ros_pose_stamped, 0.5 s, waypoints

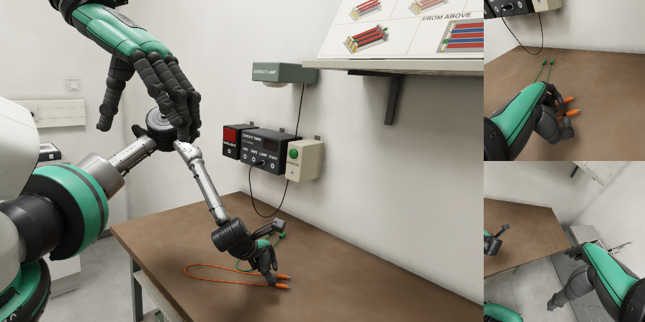R 361 50 463, 0 0 -100, 100 0 0, 96, tips 15 -12 123, 21 106 124, 4 106 125, -13 107 122, -28 104 102. L 516 390 38, 47 4 -88, 7 -100 -1, 15, tips 17 -26 106, 17 -68 108, 6 -43 74, -10 -40 66, -22 -39 59. Base. Camera 554 -296 531, -19 94 -27, 98 21 5
right_pose: {position: {x: 0.3612, y: 0.0504, z: 0.4631}, orientation: {x: -0.707, y: -0.707, z: 0.000, w: 0.000}}
right_gripper: {position: 0.0960}
right_thumb: {thumb_x: 0.0149, thumb_y: -0.0120, thumb_z: 0.1231}
right_index: {index_x: 0.0211, index_y: 0.1056, index_z: 0.1242}
right_middle: {middle_x: 0.0039, middle_y: 0.1063, middle_z: 0.1253}
right_ring: {ring_x: -0.0126, ring_y: 0.1067, ring_z: 0.1216}
right_little: {little_x: -0.0282, little_y: 0.1043, little_z: 0.1022}
left_pose: {position: {x: 0.5158, y: 0.3902, z: 0.0378}, orientation: {x: -0.970, y: -0.034, z: -0.242, w: 0.011}}
left_gripper: {position: 0.0153}
left_thumb: {thumb_x: 0.0174, thumb_y: -0.0257, thumb_z: 0.1064}
left_index: {index_x: 0.0174, index_y: -0.0684, index_z: 0.1082}
left_middle: {middle_x: 0.0062, middle_y: -0.0435, middle_z: 0.0741}
left_ring: {ring_x: -0.0101, ring_y: -0.0404, ring_z: 0.0664}
left_little: {little_x: -0.0217, little_y: -0.0390, little_z: 0.0593}
base: {forward: 0.0000, left: 0.0000, turn_left: 0.000}

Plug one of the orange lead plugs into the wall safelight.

right_pose: {position: {x: 0.3613, y: 0.0501, z: 0.4629}, orientation: {x: -0.707, y: -0.707, z: 0.000, w: 0.001}}
left_pose: {position: {x: 0.5142, y: 0.3897, z: 0.0283}, orientation: {x: -0.970, y: -0.031, z: -0.242, w: 0.010}}
left_gripper: {position: 0.0091}
left_thumb: {thumb_x: 0.0174, thumb_y: -0.0297, thumb_z: 0.1064}
left_index: {index_x: 0.0174, index_y: -0.0644, index_z: 0.1077}
left_middle: {middle_x: 0.0061, middle_y: -0.0432, middle_z: 0.0734}
left_ring: {ring_x: -0.0102, ring_y: -0.0405, ring_z: 0.0666}
left_little: {little_x: -0.0214, little_y: -0.0390, little_z: 0.0592}
base: {forward: -0.0001, left: 0.0000, turn_left: 0.000}
